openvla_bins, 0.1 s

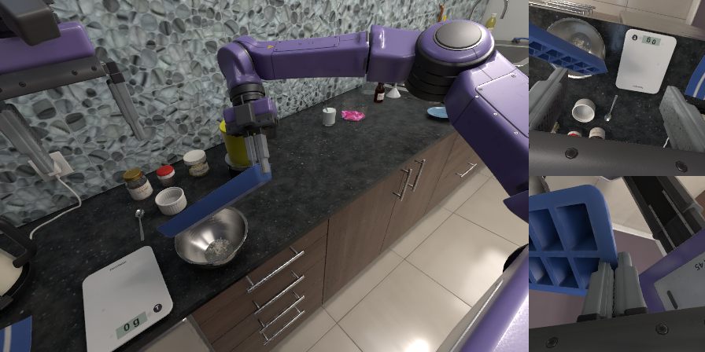R -7 -15 470, 18 98 -1, 94 -17 -30, 6. L -212 -40 302, 11 79 61, -82 42 -40, 94. Camera 542, -11 -79 -61

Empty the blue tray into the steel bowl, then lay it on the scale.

122 132 130 138 117 131 14 128 128 128 128 128 128 255
